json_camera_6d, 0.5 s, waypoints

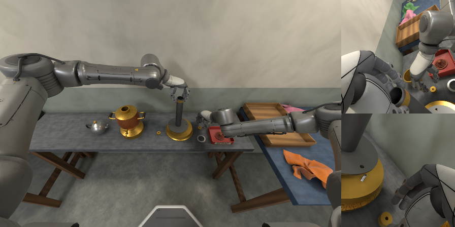R 204 75 799, -2 66 76, -39 -70 60, 33, tips 15 26 134, 25 75 136, 7 75 135, -11 75 131. L 46 -74 635, 9 67 74, -94 31 -16, 29, tips 16 -33 132, 28 -76 134, 5 -79 134, -12 -85 131. Base. Head 0 46. Camera 683, 0 -69 -72
{"right": {"position": [0.204, 0.075, 0.799], "rotation": [-0.921, 0.285, -0.266, -0.389, -0.700, 0.599], "gripper": 0.033, "thumb": [0.015, 0.026, 0.134], "index": [0.025, 0.075, 0.136], "middle": [0.007, 0.075, 0.135], "ring": [-0.011, 0.075, 0.131]}, "left": {"position": [0.046, -0.074, 0.635], "rotation": [0.335, 0.676, -0.656, -0.938, 0.308, -0.161], "gripper": 0.029, "thumb": [0.016, -0.033, 0.132], "index": [0.028, -0.076, 0.134], "middle": [0.005, -0.079, 0.134], "ring": [-0.012, -0.085, 0.131]}, "base": [0.000, 0.000, 0.000], "head": [0.000, 0.800]}

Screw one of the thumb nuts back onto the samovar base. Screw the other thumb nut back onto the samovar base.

{"right": {"position": [0.204, 0.075, 0.799], "rotation": [-0.921, 0.285, -0.266, -0.390, -0.700, 0.599], "gripper": 0.033, "thumb": [0.014, 0.026, 0.134], "index": [0.025, 0.075, 0.136], "middle": [0.007, 0.075, 0.135], "ring": [-0.011, 0.075, 0.131]}, "left": {"position": [0.059, -0.079, 0.638], "rotation": [0.336, 0.678, -0.654, -0.937, 0.312, -0.158], "gripper": 0.014, "thumb": [0.021, -0.056, 0.123], "index": [0.025, -0.066, 0.133], "middle": [0.005, -0.069, 0.131], "ring": [-0.011, -0.085, 0.131]}, "base": [0.000, 0.000, 0.000], "head": [0.000, 0.800]}
